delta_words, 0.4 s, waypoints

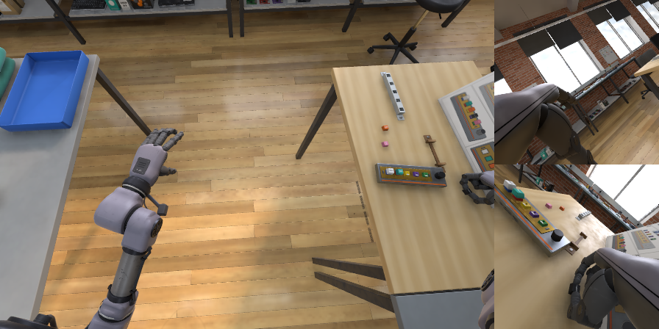R 715 682 173, 0 100 0, -16 0 99, 5, tips 15 31 108, 22 57 109, 5 44 71, -11 40 63, -27 38 57. L -212 575 260, 22 77 59, -20 63 -75, 96, tips 15 12 123, 26 -105 124, 5 -106 125, -16 -106 122, -40 -102 103. Base. Camera 683, 0 93 36, 100 0 0

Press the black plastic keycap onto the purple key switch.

R up 8 close 5t501509497i499492496m500500495r500500495l500500498 Lt500500500i500500500m500500500 B500500500
